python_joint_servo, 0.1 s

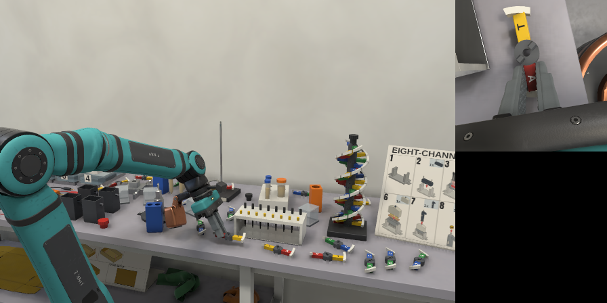R joints -3 -23 133 -30 67 -91, 425 -84 38, 11 -45 -88, -97 -26 1, 13. Base. Camera -493 -777 590, 78 57 -25, 58 -81 -1
arm.servo_j([-0.050, -0.403, 2.330, -0.521, 1.167, -1.586])
arm.gripper.move(0.013)
base.move(0.000, 0.000, 0.000)

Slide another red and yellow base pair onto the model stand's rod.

arm.servo_j([-0.061, -0.419, 2.233, -0.492, 1.243, -1.678])
arm.gripper.move(0.000)
